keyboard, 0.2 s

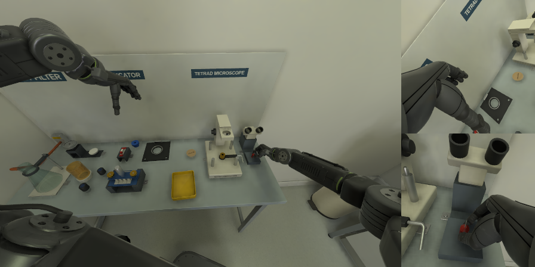R 296 594 460, -48 87 14, 22 -3 97, 3, tips 12 27 104, 13 49 105, 6 37 55, -8 34 49, -18 33 45. L -236 228 385, 0 100 0, -32 0 -95, 81, tips 13 10 103, 18 -89 104, 3 -89 105, -11 -90 102, -24 -88 86. Base. Camera 637, 0 68 73, 100 0 0

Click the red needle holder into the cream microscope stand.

R> a1 r13 x3 middle 0 1 -1 ring 0 0 -1
